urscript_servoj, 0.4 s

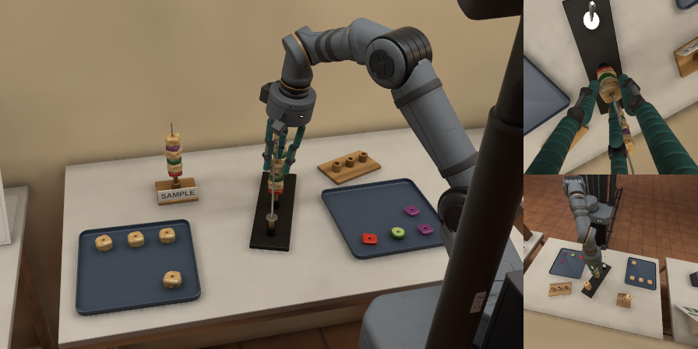R joints 13 -41 39 75 -15 67 -2, 629 201 141, 11 11 -99, -18 98 9, 35. Torso joints 770. Base. Camera -481 524 939, 79 -20 -58, -23 -97 2
servoj([0.2326, -0.7195, 0.6829, 1.3138, -0.2595, 1.1705, -0.0425])
rq_move(185)
set_torso([0.770])
set_base([0.000, 0.000, 0.0000])

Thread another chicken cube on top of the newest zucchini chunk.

servoj([0.2400, -0.7283, 0.6957, 1.3302, -0.2468, 1.1337, -0.0320])
rq_move(161)
